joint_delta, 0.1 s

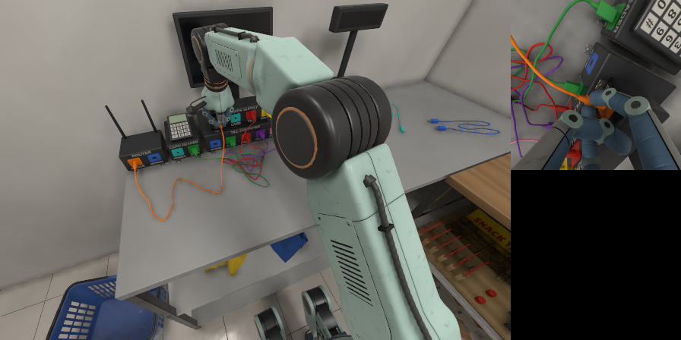R joints -10 26 56 -6 68 14, 658 94 118, 29 0 -96, 96 -5 28, 17, tips 0 28 102, 9 -5 143, -10 -5 143. Torso joints 48. Base. Head -21 47. Camera 89 182 490, 64 -24 -73, -35 -94 0

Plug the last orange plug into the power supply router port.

R502495510499485499503t500500500i478501488m522501488
